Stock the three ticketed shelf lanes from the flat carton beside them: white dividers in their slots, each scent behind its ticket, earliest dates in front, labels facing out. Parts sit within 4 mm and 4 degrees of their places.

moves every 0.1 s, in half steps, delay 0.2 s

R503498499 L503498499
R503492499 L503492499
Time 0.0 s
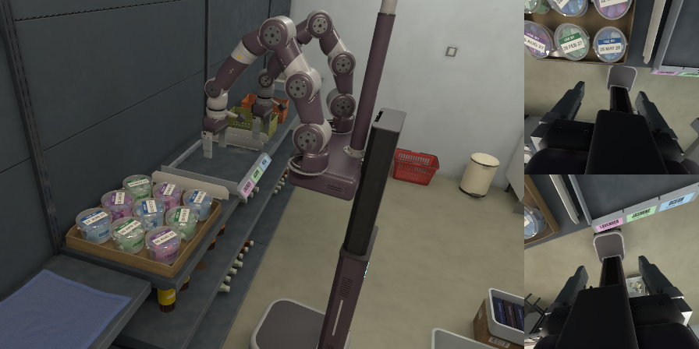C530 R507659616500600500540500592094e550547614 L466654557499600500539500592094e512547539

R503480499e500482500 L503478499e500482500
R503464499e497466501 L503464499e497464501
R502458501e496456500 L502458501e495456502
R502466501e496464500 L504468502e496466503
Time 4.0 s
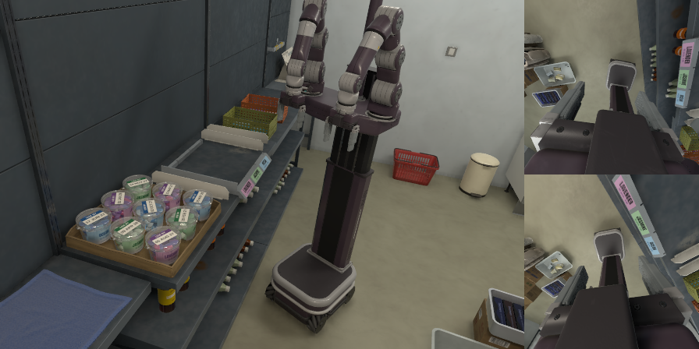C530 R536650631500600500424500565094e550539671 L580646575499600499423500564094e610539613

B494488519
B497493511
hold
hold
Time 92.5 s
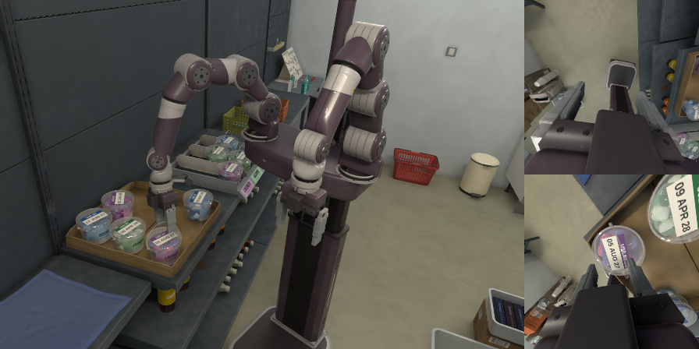C530 R435695494506600492428509569036e456575518 L532646436500600500420500560094e560539476

R496500507505496503500
R500500504
hold
hold
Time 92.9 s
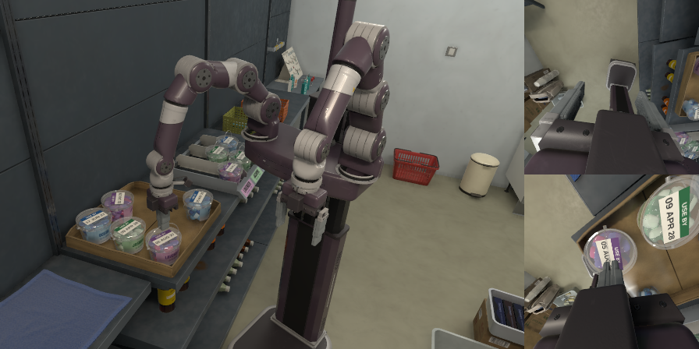C530 R433695495500600500424500565003e456575516 L532646436499600500420500560094e560539476

R501476503
R501446503
R500410500499498502500
R503388508499494502500
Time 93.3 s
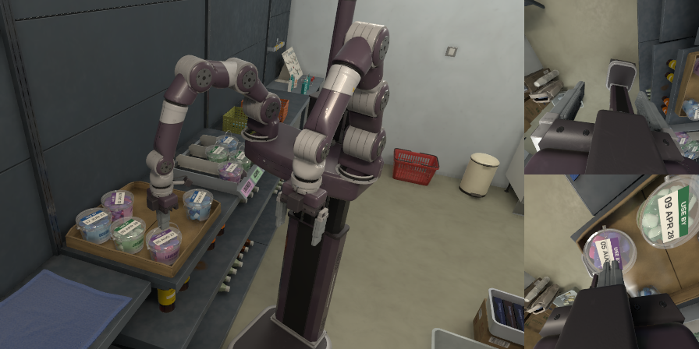C530 R433692496500600500424500565003e458572518 L532646436500600500420500560094e560539476

R507396544500492500500
R511422586500490500500
R514458616500490500500
R515482632500490500500
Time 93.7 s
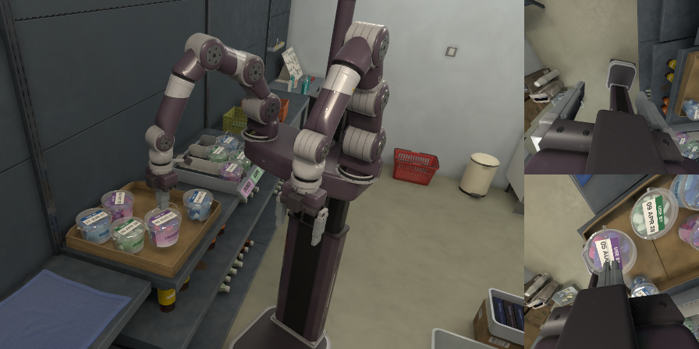C530 R434672502500600500421500562003e464556528 L532646436499600500420500560094e560539476

R516494639501492498500
R516496639503492499500
R519498639502490501500
R519498639502490501500
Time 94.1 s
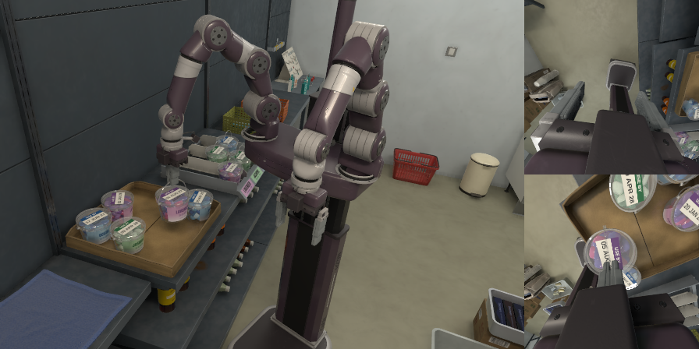C530 R437669529500600499417501556003e465549545 L532646436499600500420500560094e560539476

R518496640502492501500
R518496640502490501500
R519496639502490501500
R519496639502490501500
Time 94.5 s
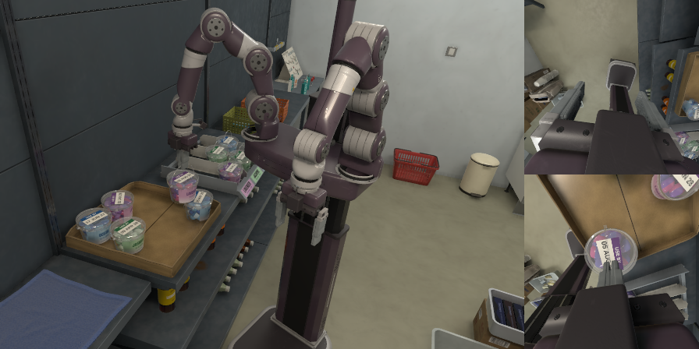C530 R440669558500600499413501550003e466547562 L532646436499600500420500560094e560539476

R517498638502492501500
R518498640502492501500
R517498638502490501500
R516496639502490501500
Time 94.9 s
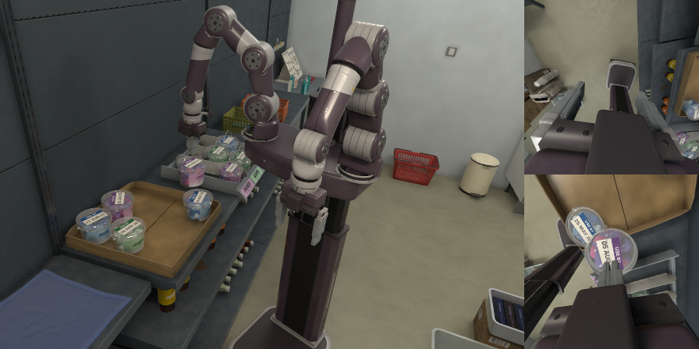C530 R443669586500600499410501544003e468548579 L532646436499600500420500560094e560539476

R517496638503490499500
R517500638504490502500
R516516630504490502500
R514536616502492501500
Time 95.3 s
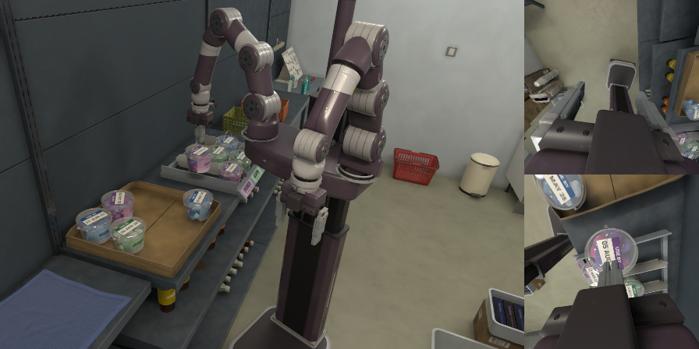C530 R446669615500600499407501537003e471552595 L532646436499600500420500560094e560539476

R510566574502492501500
R506584529502492501500
R503572504
R502544496502496501500
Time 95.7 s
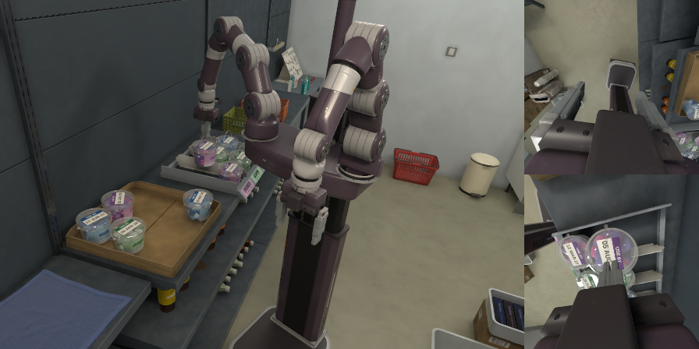C530 R448680635500600499405500531003e468564609 L532645437499600500420500560094e560539476

R504520497
R504506497
R503500499
hold
